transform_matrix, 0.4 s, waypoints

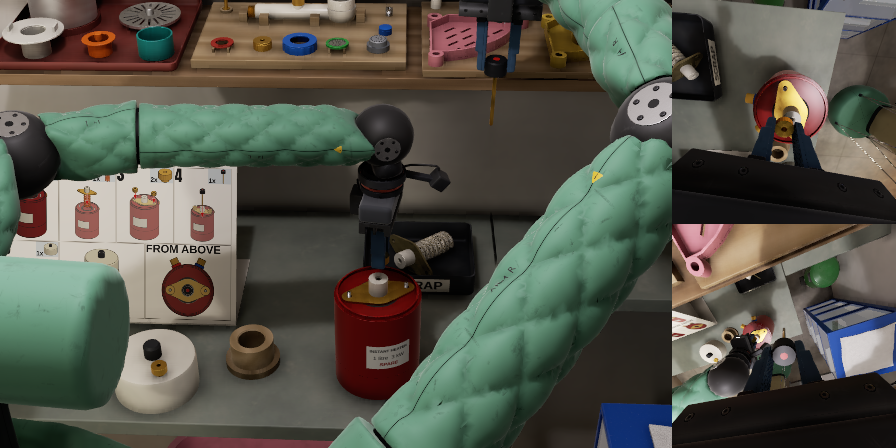R 879 -376 526, 0 1 -100, 0 -100 -1, 30. L 799 -224 231, 0 1 -100, -100 4 0, 24. Camera -481 -396 1182, 81 15 -57, 17 -98 -2
right matrix: 1.000 -0.002 -0.003 0.879 -0.002 -1.000 0.007 -0.376 -0.003 -0.007 -1.000 0.526; gripper: 0.030
left matrix: -0.042 -0.999 -0.004 0.799 -0.999 0.042 0.009 -0.224 -0.009 0.004 -1.000 0.231; gripper: 0.024

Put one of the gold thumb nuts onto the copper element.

right matrix: 1.000 0.001 -0.002 0.879 0.001 -1.000 0.003 -0.375 -0.002 -0.003 -1.000 0.526; gripper: 0.000
left matrix: 0.042 -0.999 -0.002 0.804 -0.999 -0.042 -0.001 -0.264 0.001 0.002 -1.000 0.204; gripper: 0.000
